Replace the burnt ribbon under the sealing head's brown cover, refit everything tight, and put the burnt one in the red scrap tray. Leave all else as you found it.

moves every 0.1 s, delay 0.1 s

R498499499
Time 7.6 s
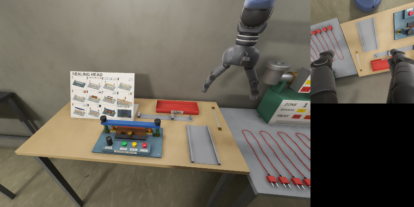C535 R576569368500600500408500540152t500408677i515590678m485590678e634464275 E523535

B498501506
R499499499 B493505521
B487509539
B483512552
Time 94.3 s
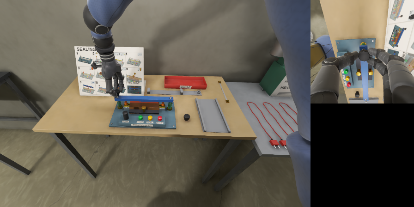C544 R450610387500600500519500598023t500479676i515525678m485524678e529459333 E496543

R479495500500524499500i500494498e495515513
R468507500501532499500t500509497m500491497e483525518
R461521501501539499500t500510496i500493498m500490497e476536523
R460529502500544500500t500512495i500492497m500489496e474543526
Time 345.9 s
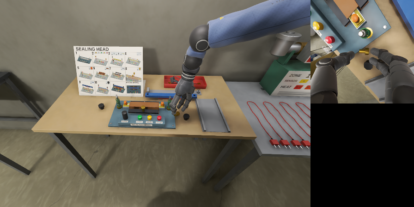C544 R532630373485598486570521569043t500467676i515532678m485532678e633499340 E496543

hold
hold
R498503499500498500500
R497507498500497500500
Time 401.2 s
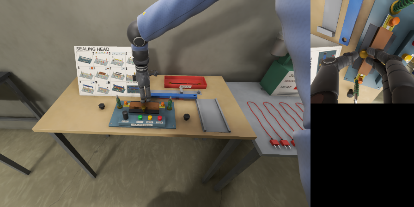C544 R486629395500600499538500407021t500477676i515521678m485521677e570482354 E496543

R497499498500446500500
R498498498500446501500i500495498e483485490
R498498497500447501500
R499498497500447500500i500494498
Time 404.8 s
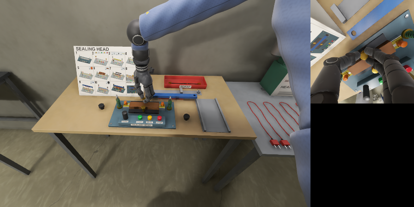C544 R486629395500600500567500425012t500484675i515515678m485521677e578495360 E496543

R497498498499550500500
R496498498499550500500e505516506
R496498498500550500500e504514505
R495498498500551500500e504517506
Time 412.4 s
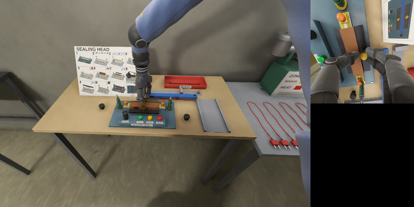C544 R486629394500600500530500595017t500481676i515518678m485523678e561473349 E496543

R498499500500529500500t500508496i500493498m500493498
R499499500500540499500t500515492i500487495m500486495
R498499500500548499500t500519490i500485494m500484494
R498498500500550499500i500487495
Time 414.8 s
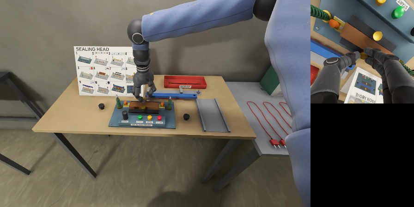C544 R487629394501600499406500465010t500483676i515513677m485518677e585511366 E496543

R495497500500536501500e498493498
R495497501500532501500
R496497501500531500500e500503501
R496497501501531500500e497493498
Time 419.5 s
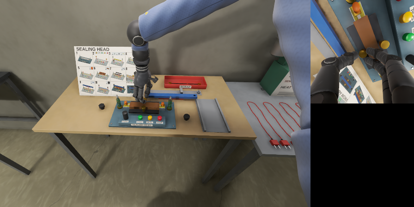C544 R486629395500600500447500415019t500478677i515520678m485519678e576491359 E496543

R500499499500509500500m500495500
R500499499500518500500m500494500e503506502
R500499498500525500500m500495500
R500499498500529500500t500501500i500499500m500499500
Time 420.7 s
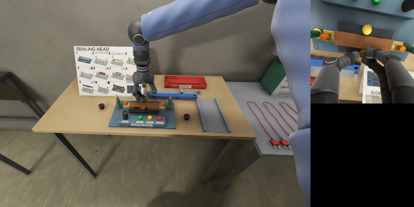C544 R487629395500600501400500502009t500481676i515517677m485508677e583501362 E496543

R499499499500499500500e500503501
R499499499
hold
hold
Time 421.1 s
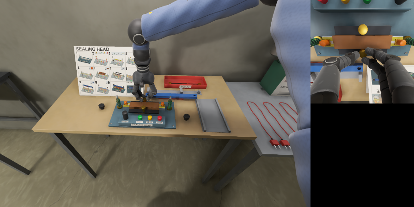C544 R487629395500600501401500511009t500481676i515517677m485509677e583501362 E496543

hold
Rt500517492i500487495m500489495
Rt500508497i500494498m500495498
Rt500499500i500501500m500501500
Rt500498500i500502500m500502500
Rt500498500i500503500m500503500
R499499498t500497500i500504500m500504500
Rt500490500i500510500m500518501
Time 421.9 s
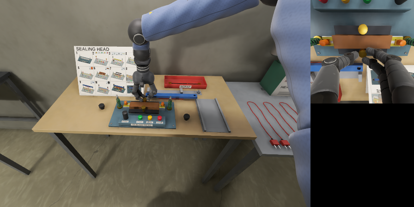C544 R487629395500600501401500511014t500478676i515519678m485510677e583501362 E496543

Rt500486500i500513500m500525500
Rt500491500i500509500m500522500
Rt500497500m500509500
Rm500500501
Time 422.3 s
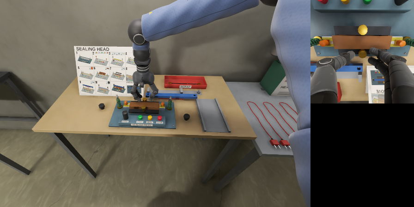C544 R487629395500600501401500511042t500466676i515531678m485532677e583501362 E496543

R499498499
R499497499
R499492499500499500500
R499487499500497500500
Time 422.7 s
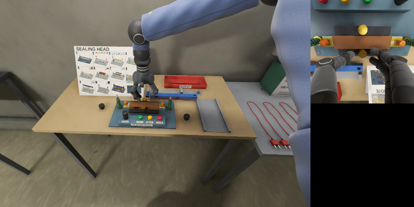C544 R487628395500600501401500511043t500467676i515531678m485532678e583501362 E496543

R503482501500491500500
R508480502501484500500
R520485507501475500500e513485490
R532494511500465499500e519487490
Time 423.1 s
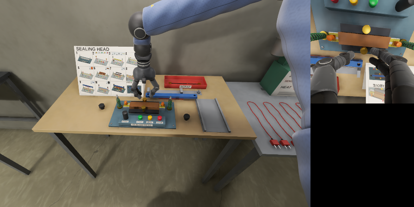C544 R489622395499600501400499498043t500467676i515531678m485532678e585497360 E496543

R539501514500460499500e522491490
R539503514500458500500e523493490
R538503513500457500500e520493490
R538502513500457499500e518492490
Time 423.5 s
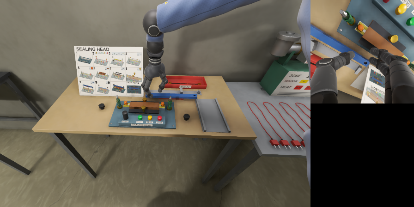C544 R504622401499600500416500446043t500467676i515532678m485532678e594492355 E496543

R538504513500458499500e516493491
R539504514501459499500e516494491
R534506512501462500500e516500494
R524507508500469500500e518514501
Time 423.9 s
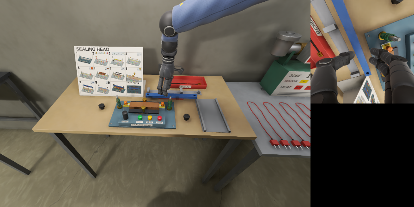C544 R520624407500600500462500407043t500467676i515532678m485532678e601488351 E496543

R512507503500479499500e515522506
R504504501500490499500e508517506
hold
hold
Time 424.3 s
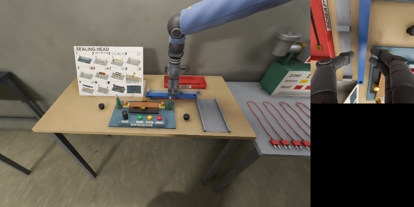C544 R527627409500600499494499400043t500467676i515532678m485532678e607493351 E496543

R498498498
hold
hold
R499503499e503508503
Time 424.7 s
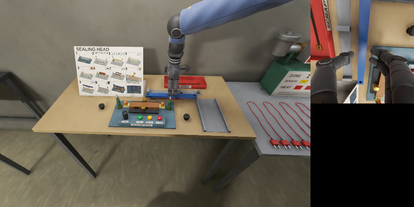C544 R527627409500600500494500400043t500467676i515532678m485532678e607493351 E496543

R499508498e506516506
R499514498e508524509
R499517498e506524509
R499516499e503516506
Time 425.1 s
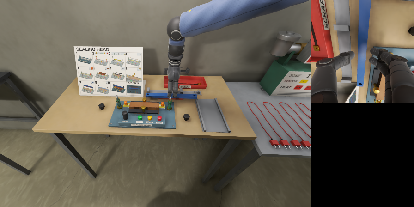C544 R527630409500600500494500400043t500467676i515532678m485532678e609499353 E496543

R499511499
R499505498
hold
hold
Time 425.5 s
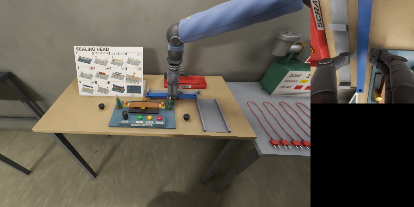C544 R527636409500600499494499400043t500467676i515532678m485532678e609503355 E496543

hold
Rt500505500i500496500m500495500
hold
Rt500505500i500496500m500495500
Rt500505500i500496500m500495500
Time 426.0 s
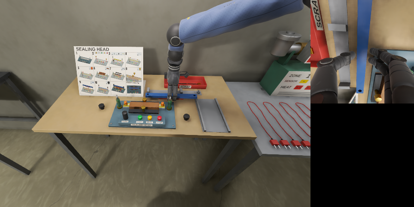C544 R527636409500600499494500400036t500470676i515529678m485528678e609503355 E496543

Rt500505500i500496500m500495500
Rt500505500i500496500m500495500
Rt500499500i500496500m500495500
Ri500496501m500499500
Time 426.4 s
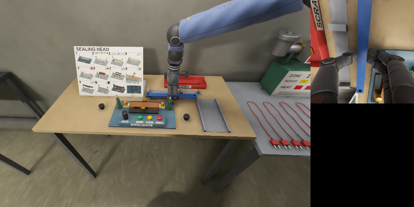C544 R527636409500600500494500400027t500475677i515525678m485523678e609503355 E496543

Ri500496501
Ri500495500
Rt500501500i500499500m500498500
Rt500510497i500493497m500492497
Rt500519493i500487495m500485495
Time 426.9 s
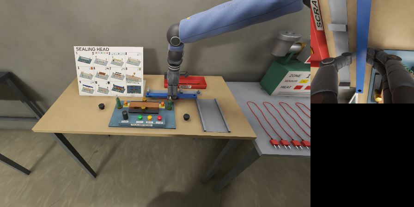C544 R527636409500600499494499400026t500473677i515521679m485521678e609503355 E496543

Rt500525490i500482493m500482493
hold
R499498499i500482493m500482493
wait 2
R499492499
R498486499
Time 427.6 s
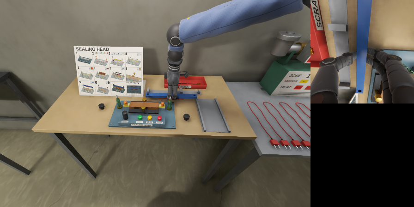C544 R527636409500600499494499400022t500475676i515520678m485520678e609503355 E496543

R493475496
R486466491
R475464485501499500500
R465468480e481483499
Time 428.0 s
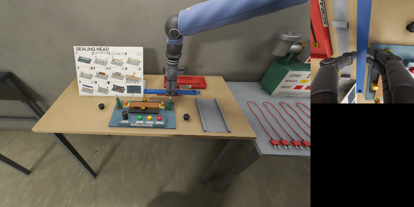C544 R523625407500600500494500400022t500475676i515520678m485520678e609498353 E496543

R459474477e475485502
R457475477e474487503
R458477475e475489503
R459477476e474489502
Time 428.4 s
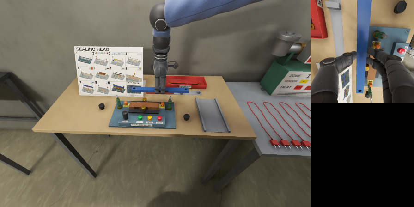C544 R507615398500600500495500400022t500475676i515520678m485520678e600491353 E496543

R459478476e473490502
R462482478e475492502
R469491482e479498504
R477501486e484504506
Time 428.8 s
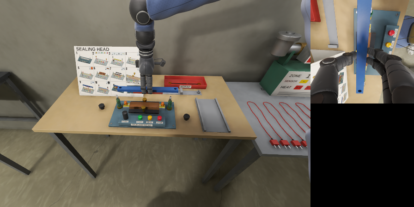C544 R491608389500600501494501400022t500475676i515520678m485520678e589486353 E496543

R488508492e491508507
R495510497e496509506
R499506499e500507504
Re501504502
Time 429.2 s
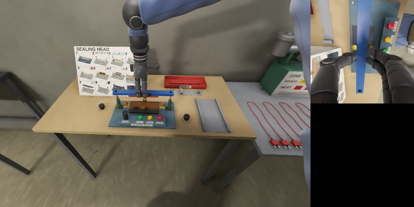C544 R486612386500600500495500400022t500475676i515520678m485520678e584487355 E496543

hold
hold
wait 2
R499498498
R499499497
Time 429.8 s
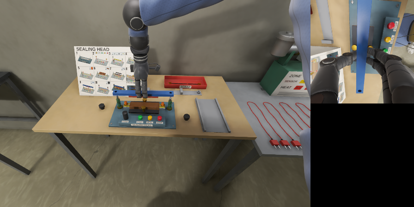C544 R486612386500600500494500400022t500475676i515520678m485520678e584488355 E496543

R500501497
R500503498
R499504499
R499504499
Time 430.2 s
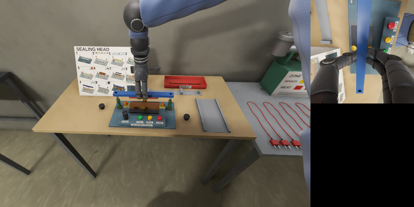C544 R486614385500600500494500400022t500475676i515520678m485520678e584489356 E496543

R499503499
R499503498
R499503498
R499504499
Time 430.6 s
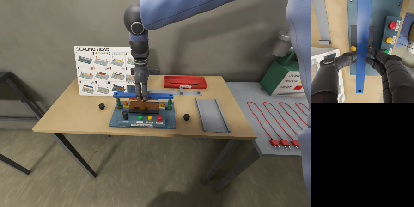C544 R486616385500600500494500400022t500475676i515520678m485520678e584490357 E496543

R499504499
R499503499
R499503499
R499503499
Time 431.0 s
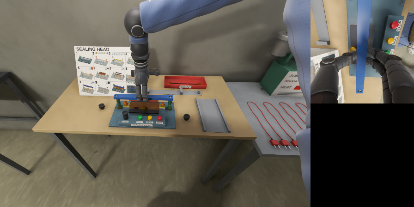C544 R486619385500600500494500400022t500475676i515520678m485520678e584492358 E496543

R499503499
R499503499e499503501
R499502498e499502501
Re500502501
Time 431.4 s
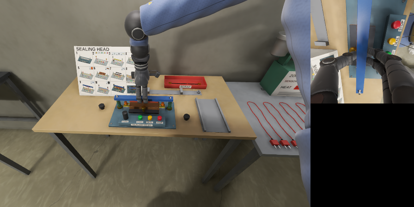C544 R486621385500600500494500400022t500475676i515520678m485520678e584493358 E496543

R499499499
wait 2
R499500499t500517494i500486495m500486496
Rt500506498i500495498m500495498
R499499499t500499500i500501500m500501500
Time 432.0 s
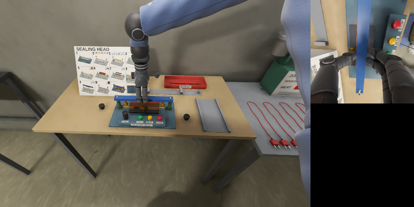C544 R486621386500600500494500400022t500475676i515520678m485520678e583493358 E496543

Rt500498500i500502500m500502500
Rt500497500i500503500m500503500
Rt500496500i500504500m500504500
Rt500491500i500511500m500510500
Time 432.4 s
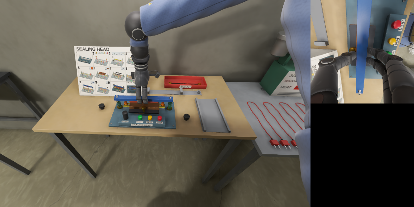C544 R486621386500600500494500400029t500472676i515523678m485523678e583493358 E496543

Rt500494500i500509500
Rt500497500
hold
hold
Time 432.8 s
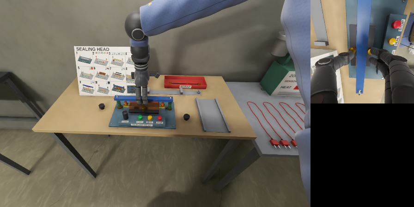C544 R486621385500600500494500400044t500466676i515532678m485532678e583493358 E496543

R499498499
R499496499
R499491499
R499485499500498500500
R498475499500495500500
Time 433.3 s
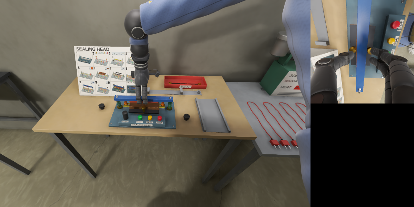C544 R486619385500600500495500400044t500466676i515532678m485532678e584492358 E496543

R496468499500492500500e498481490
R488473500500489500500e489482492
R479485500500486499500
R466496501500483499500
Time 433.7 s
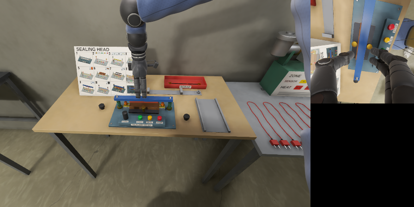C544 R483608386499600500508500400044t500466676i515532678m485532678e582485355 E496543

R456500502500480500500
R448501502500477500500
R445500502500475500500e446499502
R444500501500475500500e445498499
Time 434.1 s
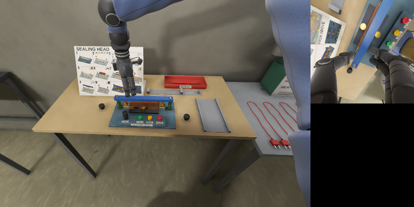C544 R464609387500600499538499407044t500466676i515532678m485532678e565484356 E496543

R444501501501475501500e446499497
R445505501501474501500
R446509502501474501500
R449517502500474501500
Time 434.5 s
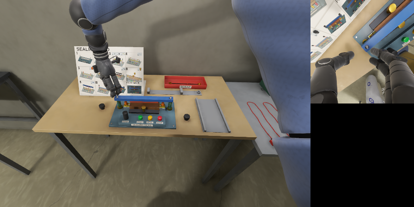C544 R442610388501600499570499428044t500466676i515532678m485532678e542483354 E496543

R455526501501475501500
R466533500501478501500
R478536500501481501500e471519501
R490529500501485501500e483515502
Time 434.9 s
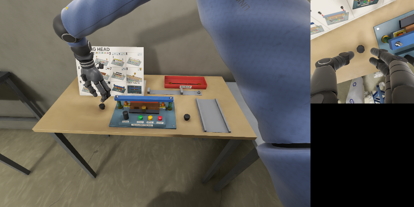C544 R425622389501600499590499456044t500466676i515532678m485532678e522489353 E496543

R497519499501489501500
R501508499500494501500
hold
hold
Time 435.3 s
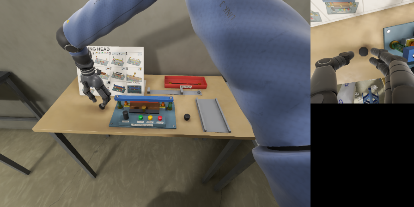C544 R423629389500600499595500469044t500466676i515532678m485532678e517493353 E496543

hold
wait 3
R501499500
hold
R500499499
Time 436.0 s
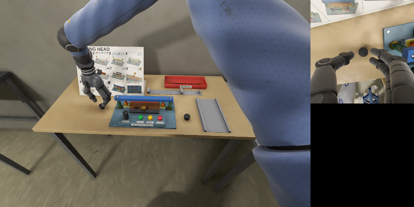C544 R423629389500600500595500469044t500466676i515532678m485532678e517493354 E496543

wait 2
R500503499
R500508499
R500513499
R499516499
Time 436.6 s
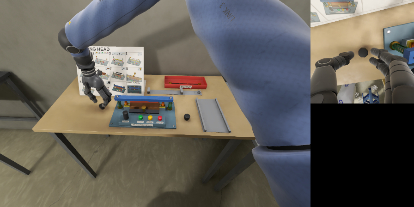C544 R423631389500600500595500469044t500466676i515532678m485532678e517494354 E496543

R499515499
R499510499
R500504499
hold
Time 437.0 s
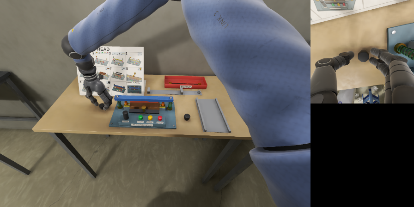C544 R423637389500600499595500469044t500466676i515532678m485532678e516498356 E496543

R500499499
hold
hold
Rt500505500i500495500m500495500
hold
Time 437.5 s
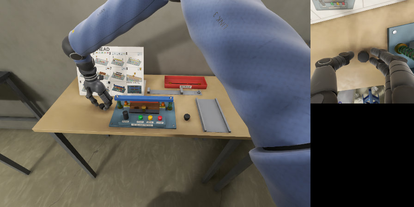C544 R423638389500600500595500469044t500466676i515532678m485532678e516499356 E496543

Ri500495500m500495500
Rt500504500i500495500m500495500
Rt500504500i500495500m500495500
Rt500504500i500495500m500495500
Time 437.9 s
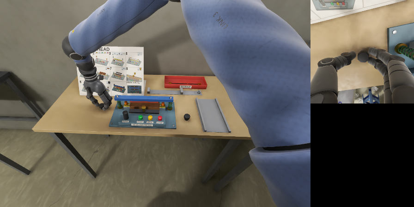C544 R423638389500600500595500469032t500472676i515526678m485526678e516499356 E496543

Rt500504500i500495500m500495500
Rt500499500i500495500m500499500
Rt500499500i500495500m500501500
Rt500506499i500497499m500496499
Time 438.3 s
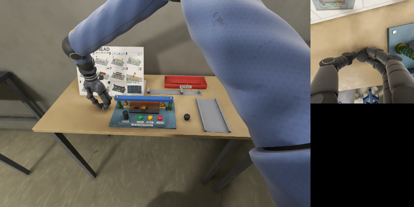C544 R423638389500600500595500469027t500473677i515521678m485523678e516499356 E496543

Rt500512496i500495497m500492497
Rt500510497i500496498m500493498
Rt500509497i500494498m500493498
Rt500509497i500493498m500492498
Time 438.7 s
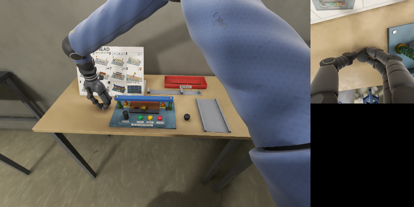C544 R423638389500600500595500469024t500475676i515521678m485522678e516499356 E496543

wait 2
R500493499501495500500
R501485499501489500500
R504472498500479500500e506487496
R508463498500469500500e510479493
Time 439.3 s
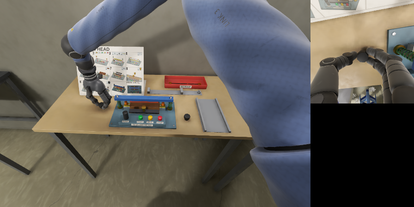C544 R423635389500600500597500476024t500475676i515521678m485522678e516496354 E496543

R515460498500461500500t500510497m500491497
R522461498500457500500t500512496i500492497m500490497
R528463497499455500500t500513496i500490497m500489497
R532467497499455500500t500514495m500489496
